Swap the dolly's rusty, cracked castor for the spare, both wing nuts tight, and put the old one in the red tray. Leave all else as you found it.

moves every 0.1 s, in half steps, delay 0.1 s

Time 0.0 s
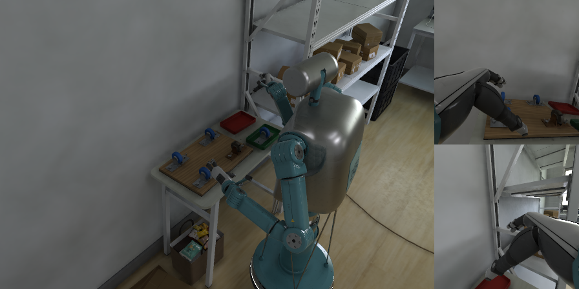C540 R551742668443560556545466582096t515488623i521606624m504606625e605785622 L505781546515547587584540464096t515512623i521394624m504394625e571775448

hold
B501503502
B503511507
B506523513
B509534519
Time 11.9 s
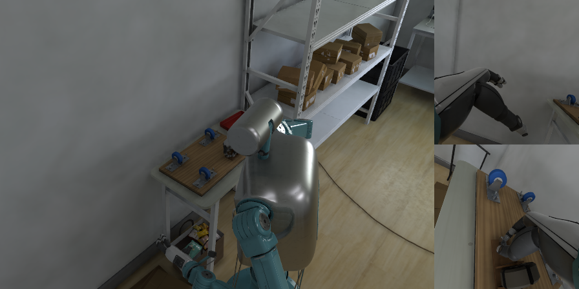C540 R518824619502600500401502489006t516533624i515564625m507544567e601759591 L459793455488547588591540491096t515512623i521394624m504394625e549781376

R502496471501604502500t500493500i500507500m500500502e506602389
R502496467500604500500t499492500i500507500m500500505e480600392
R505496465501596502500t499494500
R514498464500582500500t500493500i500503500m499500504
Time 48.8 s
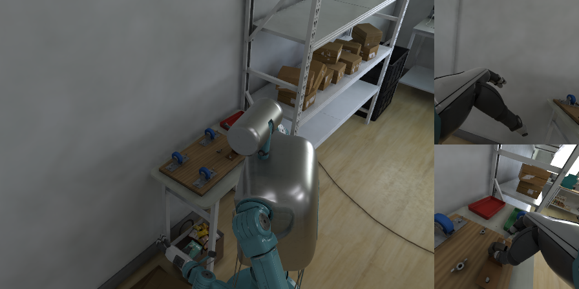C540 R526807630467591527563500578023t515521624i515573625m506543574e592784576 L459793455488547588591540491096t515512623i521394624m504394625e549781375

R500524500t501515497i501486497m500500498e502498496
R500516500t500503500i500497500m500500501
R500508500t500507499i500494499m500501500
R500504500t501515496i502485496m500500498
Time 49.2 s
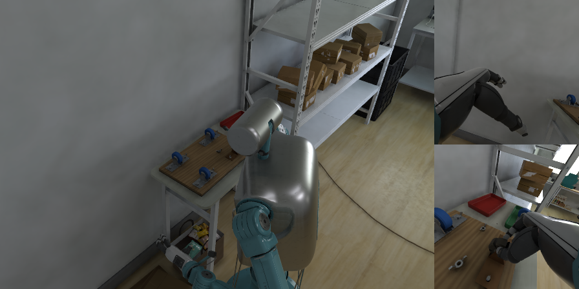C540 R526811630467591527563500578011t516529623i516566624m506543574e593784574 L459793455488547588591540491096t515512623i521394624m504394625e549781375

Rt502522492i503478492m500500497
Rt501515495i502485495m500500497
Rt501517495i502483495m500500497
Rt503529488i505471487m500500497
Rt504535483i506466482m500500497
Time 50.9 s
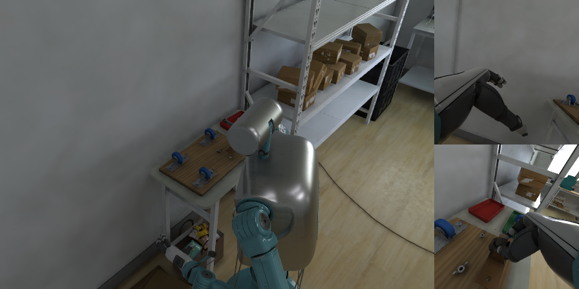C540 R526800630468591526563500578006t515533623i516563624m507545562e591783579 L459793455488547588591540491096t515512623i521394624m504394625e549781375

hold
hold
R503500517501502502500
R506500538
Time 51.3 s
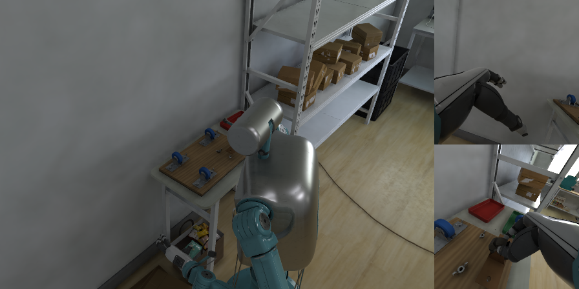C540 R526800630468591526563500578006t515533623i516563624m507545562e591783579 L459793455488547588591540491096t515512623i521394624m504394625e549781376

R511500563502504503500
R512498578505504504500e497490518
R513500592505504504500e495486524
R514500598505504504500e491486528
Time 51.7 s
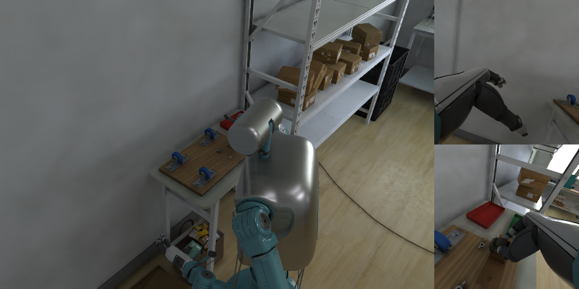C540 R528800644466590529565500576006t515533623i516563624m507545562e590781582 L459793455488547588591540491096t515512623i521394624m504394625e549781375

R516500601505506504500e485486530
R516498601505506504500e481486531
R515498602506506506500e479482535
R515500602506506506500e477480536
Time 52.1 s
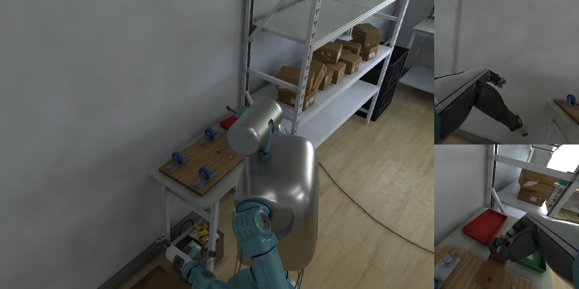C540 R530801665465588532568501574006t515533623i516563624m507545562e586778589 L459793455488547588591540491096t515512623i521394624m504394625e549781375

R516500601506506503500e473478538
R515498599506504503500e469476538
R514498593506504503500e468474537
R514500584505504504500e468472537
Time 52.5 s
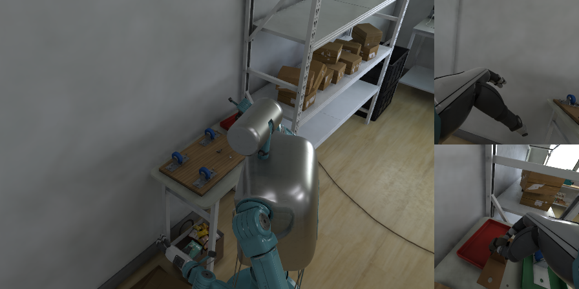C540 R533801683463586535570501571006t515533623i516563624m507545562e581774595 L459793455488547588591540491096t515512623i521394624m504394625e549781375

R511504567504504502500
R507506549504504502500
R503508530
R502508515
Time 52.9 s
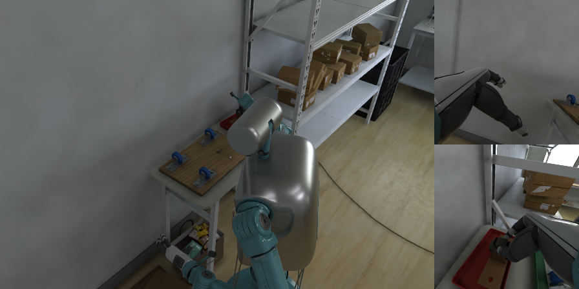C540 R535802698462585538572501569006t515533623i516563624m507545562e575769601 L459793455488547588591540491096t515512623i521394624m504394625e549781375

hold
hold
hold
R496508500502502499500
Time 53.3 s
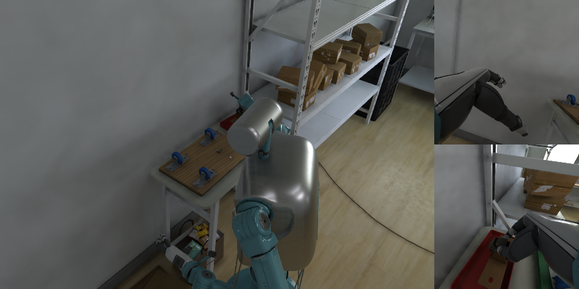C540 R535803700462584539572501569006t515533623i516563624m507545562e574769601 L459793455488547588591540491096t515512623i521394624m504394625e549781375

R492514502
R490516503500502500500
R492514502
R496526500
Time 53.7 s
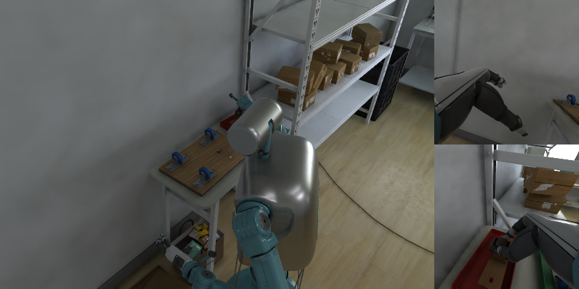C540 R534806700463584539573500568006t515533623i516563624m507545562e572770602 L459793455488547588591540491096t515512623i521394624m504394625e549781375

R500536500
R500536500
R500526500
R500520500
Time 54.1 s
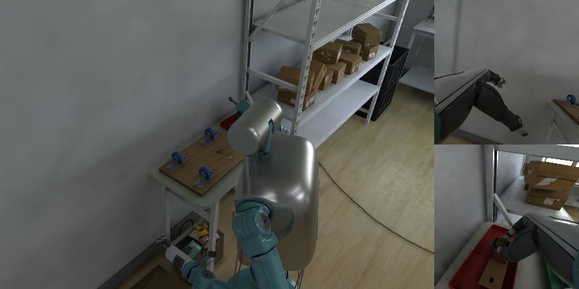C540 R533813701463584539573500568006t515533623i516563624m507545562e570772601 L459793455488547588591540491096t515512623i521394624m504394625e549781375

R502514499
R500508500
R500504500t505528488i505472487
Rt501510497i501490497
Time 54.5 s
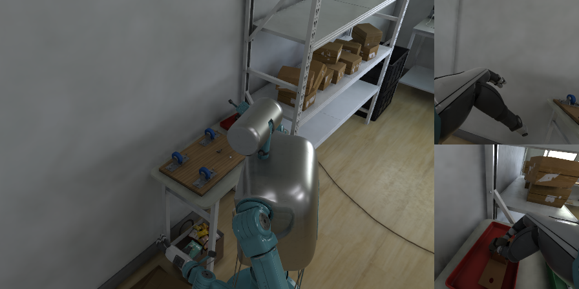C540 R533816701463584540573500568006t515533623i516563624m507545562e569772601 L459793455488547588591540491096t515512623i521394624m504394625e549781375

Rt500499500i500501500
Rt500499500i500501500
R500504500t500498500i501501500
Rt500498500i500501500
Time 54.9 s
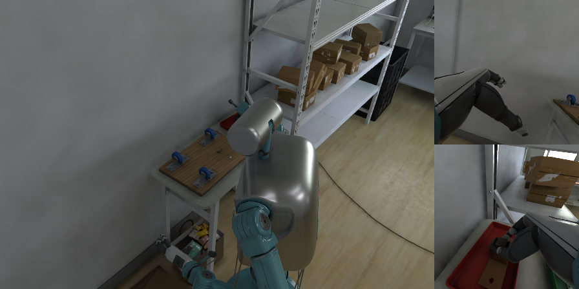C540 R533816701463584540573500568010t515530624i515565625m507545562e569772601 L459793455488547588591540491096t515512623i521394624m504394625e549781375

Rt500493500i500505500m500500502
Rt500490500i499510500m500499506
Rt500492500m500499508
Rt500496501i500503501m500499507
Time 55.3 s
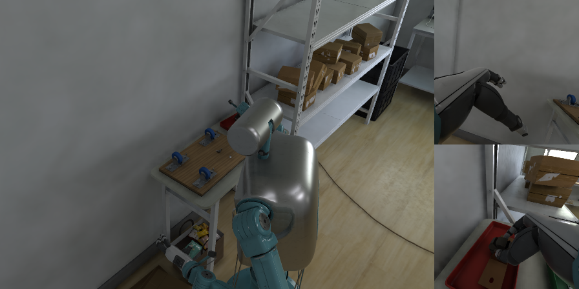C540 R533816701463584540573500568021t515523624i515572625m507544566e569773601 L459793455488547588591540491096t515512623i521394624m504394625e549781375

Rm500500506
Ri500498500
hold
hold
R502482499
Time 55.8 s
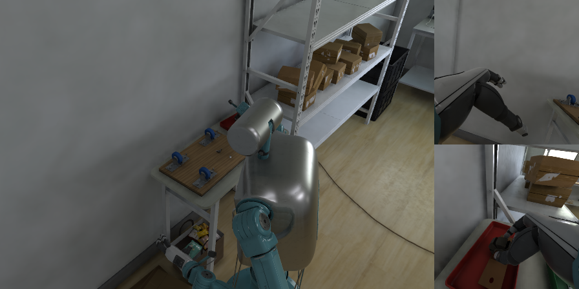C540 R533816701463584540573500568023t515520625i515573625m507544574e569773601 L459793455488547588591540491096t515512623i521394624m504394625e549781375

R504462495e519486505
R516448484499498498500
R531452469496498498500
R548468452494496497500
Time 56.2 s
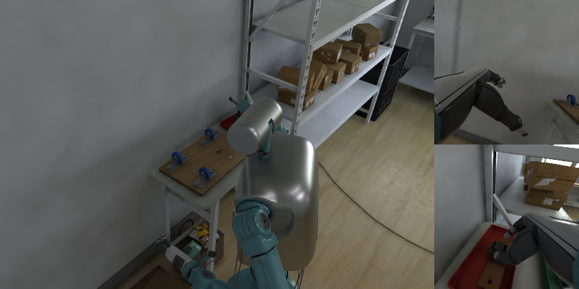C540 R536809698463585539573500569023t515520625i515573625m507544574e576771600 L459793455488547588591540491096t515512623i521394624m504394625e549781375

R563486441494494494500
R571496434494494494500
R573500433494496494500
R571502434494496494500e568508441
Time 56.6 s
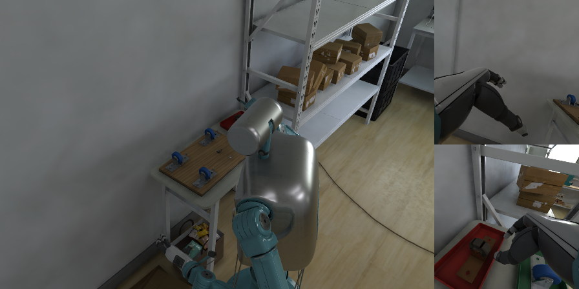C540 R547805688465587535570500571023t515520625i515573625m507544574e586773592 L459793455488547588591540491096t515512623i521394624m504394625e549781375

R571502434494496494500e565502440
R566500437494494497500e555500443
R558500444495496496500e547498445
R547502457495496496500
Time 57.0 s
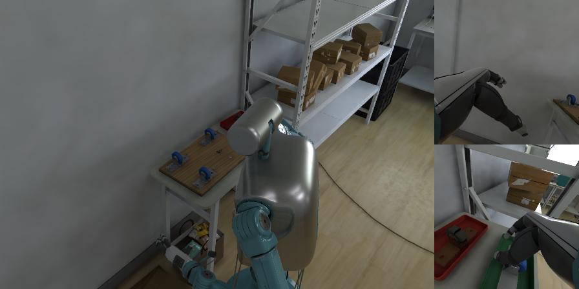C540 R561805674467589531568500573023t515520625i515573625m507544574e599775580 L459793455488547588591540491096t515512623i521394624m504394625e549781375

R535504469
R523506480497498499500
R513506486
hold
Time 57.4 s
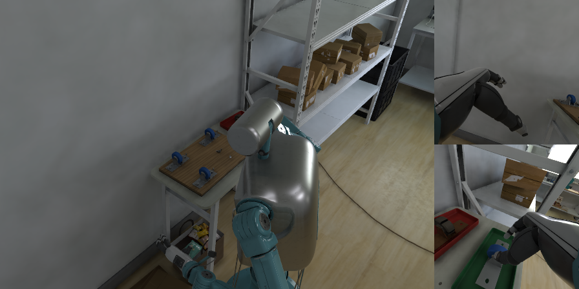C540 R569806667468591528567500575023t515520625i515573625m507544574e605774572 L459793455488547588591540491096t515512623i521394624m504394625e549781375

hold
hold
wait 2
R499508505
R494514510500498500500
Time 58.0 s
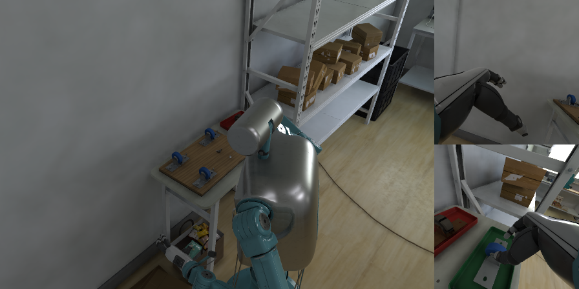C540 R570806666468591528566500575023t515520625i515573625m507544574e606774571 L459793455488547588591540491096t515512623i521394624m504394625e549781375

R494516513
R496516509
R498522504
R498528501t500503500i500498500
